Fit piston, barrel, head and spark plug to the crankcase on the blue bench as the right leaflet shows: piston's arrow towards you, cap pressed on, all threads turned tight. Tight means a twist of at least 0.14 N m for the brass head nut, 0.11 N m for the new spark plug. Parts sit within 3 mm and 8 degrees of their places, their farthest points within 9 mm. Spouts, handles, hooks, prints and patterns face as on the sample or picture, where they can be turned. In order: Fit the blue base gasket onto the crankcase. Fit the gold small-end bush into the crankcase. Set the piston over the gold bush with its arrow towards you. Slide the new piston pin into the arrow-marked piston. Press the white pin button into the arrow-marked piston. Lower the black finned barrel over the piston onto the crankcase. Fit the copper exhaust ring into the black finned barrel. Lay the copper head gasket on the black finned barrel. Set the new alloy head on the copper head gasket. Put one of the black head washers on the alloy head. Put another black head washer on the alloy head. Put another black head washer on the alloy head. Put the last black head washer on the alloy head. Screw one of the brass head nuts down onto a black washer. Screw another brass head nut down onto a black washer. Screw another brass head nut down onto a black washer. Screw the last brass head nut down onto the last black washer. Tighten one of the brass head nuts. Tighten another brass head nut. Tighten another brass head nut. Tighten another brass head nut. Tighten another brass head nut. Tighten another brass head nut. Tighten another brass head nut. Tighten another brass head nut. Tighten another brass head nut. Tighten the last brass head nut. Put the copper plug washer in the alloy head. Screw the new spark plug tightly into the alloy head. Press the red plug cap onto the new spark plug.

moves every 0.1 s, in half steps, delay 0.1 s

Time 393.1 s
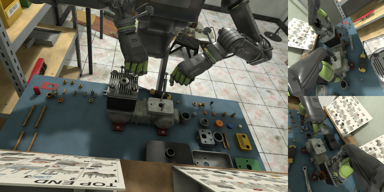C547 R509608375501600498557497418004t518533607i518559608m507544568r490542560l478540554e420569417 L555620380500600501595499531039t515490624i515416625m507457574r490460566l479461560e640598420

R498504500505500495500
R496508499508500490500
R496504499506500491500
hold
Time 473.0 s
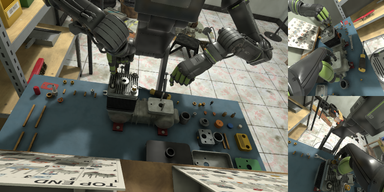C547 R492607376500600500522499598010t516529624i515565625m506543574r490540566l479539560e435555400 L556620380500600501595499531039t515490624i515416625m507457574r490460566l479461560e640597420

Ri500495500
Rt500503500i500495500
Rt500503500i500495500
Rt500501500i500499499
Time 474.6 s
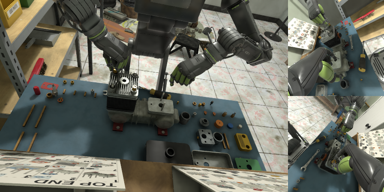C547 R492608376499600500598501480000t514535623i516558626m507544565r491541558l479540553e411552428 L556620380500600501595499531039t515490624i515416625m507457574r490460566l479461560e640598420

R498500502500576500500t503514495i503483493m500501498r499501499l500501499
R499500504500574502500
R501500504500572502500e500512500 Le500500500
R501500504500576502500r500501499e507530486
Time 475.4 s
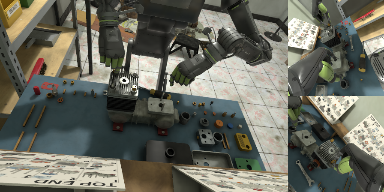C547 R491608375500600500513500401001t515535623i517558625m507545563r490542556l478542551e415558421 L555620380500600501595499531039t515490624i515416625m507457574r490460566l479461560e640598420

R501498504498556502500
R501498504499520504500
R501498504
hold
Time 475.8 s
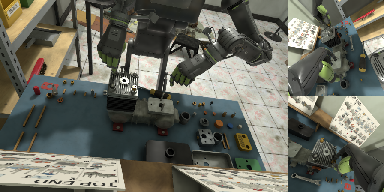C547 R491608375500600499478499402001t515535623i517557625m507545563r490542556l478542551e420560414 L555620380500600501595499531039t515490624i515416625m507457574r490460566l479461560e640598420

Rt503510497i501488496r500501500
Rt501503499i500497499r500501500
R501498504500490500500t500499500i500501500r500499500
R501498504502450500500t499497500i500503500r500499500
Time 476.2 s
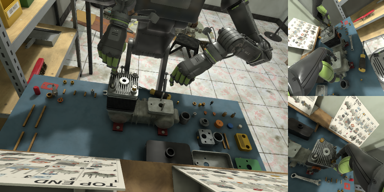C547 R491608375500600499479499402002t515534623i517559626m507545563r490543556l478542551e420560415 L555620380500600501595499531039t515490624i515416625m507457574r490460566l479461560e640598420

R500500502502414500500t500496500i500503500
R498498502500402500500t500497500e451476581
R500496502498404500500t500499500e467464560
R500496500498412498500e483462536
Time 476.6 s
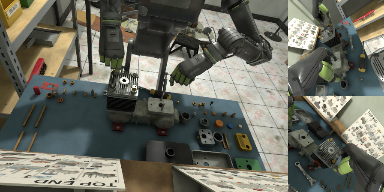C547 R491608376499600501539501408008t515531623i517563626m507545563r490542556l478542551e411555429 L555620381500600501595499531039t515490624i515416625m507457574r490460566l479461560e640598420

R502498498500418498500i500499499
R502496498500422498500
R500496500500424498500i500501500m500499502r500500502l500499501
R500496502498424498500t500499500i499502500m500499506r500500504
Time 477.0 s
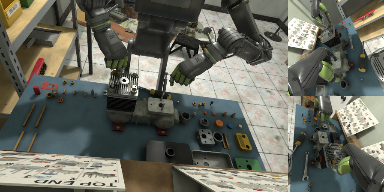C547 R491608376499600501581501442008t515531623i517562625m507545563r490542556l478542551e410552431 L555620380500600501595499531039t515490624i515416625m507457574r490460566l479461560e640598420

R502498502500420500500t500499501m500498507r500499503l501498505
R502498502500410500500t500499501i499501500m500498504r500499506l500500504
R502498502500400500500m500500505l500499503e536506436
R502498502500396500500m500501504r500500504l500500502
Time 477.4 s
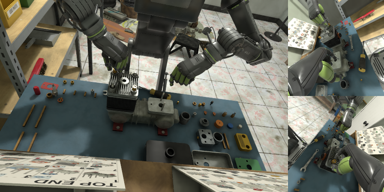C547 R491608376500600500600500500009t514530624i516564625m507542570r490541561l478540555e413554424 L555620380500600501595499531039t515490624i515416625m507457574r490460566l479461560e640598420

R505498503500394500500t501499500
R505498503500394500500r500500502l500500502e565504424
R503498504498394500500
R501498504498392500500e567496438
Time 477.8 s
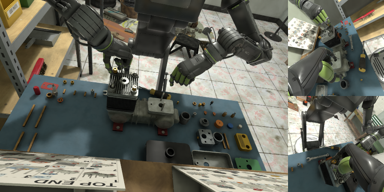C547 R492607376501600500563499578010t515529624i515564625m507543573r490541566l478540558e429555405 L555620380500600501595499531039t515490624i515416625m507457574r490460566l479461560e640597420

R500498502498402502500l501500501
R500496502500442502500
Rm499500501
hold
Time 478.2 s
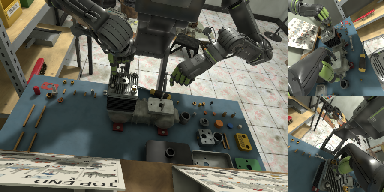C547 R492607376501600501511499599010t515529624i515564625m507543574r490541566l479539559e437555398 L556620380500600501595500531039t515490624i515416625m507457574r490460566l479461560e640597420

R498500502
hold
Rt500501500
Rt500505500i500495500
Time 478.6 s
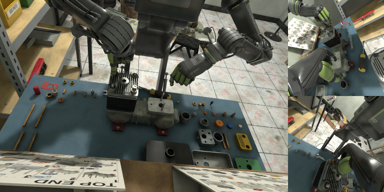C547 R492607376501600501512499599010t515529624i516564625m506543574r490541566l479539559e437555398 L555620380500600501595499531039t515490624i515416625m507457574r490460566l479461560e640597420

R500498502498500500500
Rt500505500i500495500
Rt500504500i501495500
Rt499500500
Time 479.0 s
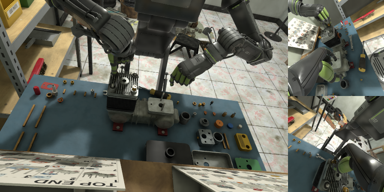C547 R492607376500600500511500599003t515534625i516559626m506543574r490541566l479539559e437554398 L556620380500600501595499531039t515490624i515416625m507457574r490460566l479461560e640597420

Rt500506498i501494498m500500499r500500499
Rt501513495i501488495m501500497r500500497l500500497
Rt502517494i502484493
R500498502500528500500m500500497r500500497
R500498502500572500500i503484494m500500497r500500497l501501498e461500530
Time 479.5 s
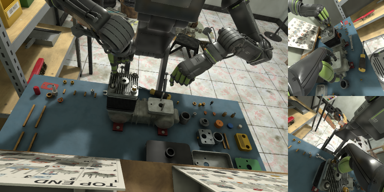C547 R492607376500600500512500599000t515535624i516558625m507543572r490540564l479540557e437555398 L556620380500600501595499531039t515490624i515416625m507457574r490460566l479461560e640597420

R498498502500598500500t502516494m500500497l501501498
R498498500500606498500m500500497r500500497l500501498e435498562
R498498502500606498500
R498498502500606500500m500500497r499500497l500500498
